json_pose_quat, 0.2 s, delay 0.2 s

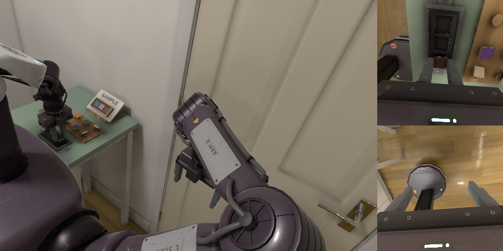R 390 -210 1097, 0 0 -100, 0 -100 0, 110. L 357 402 903, 0 0 -100, 100 4 0, 25. Base. Camera -35 -396 1663, 68 40 -61, 60 -78 17
{"right": {"position": [0.390, -0.210, 1.097], "rotation": [0.001, 1.000, 0.000, -0.001], "gripper": 0.110}, "left": {"position": [0.357, 0.402, 0.903], "rotation": [0.000, -0.693, -0.721, 0.002], "gripper": 0.025}, "base": [0.000, 0.000, 0.000]}

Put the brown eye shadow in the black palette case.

{"right": {"rotation": [0.000, 1.000, 0.000, 0.000]}, "left": {"position": [0.357, 0.402, 0.894], "gripper": 0.022}, "base": [0.000, 0.000, -0.001]}
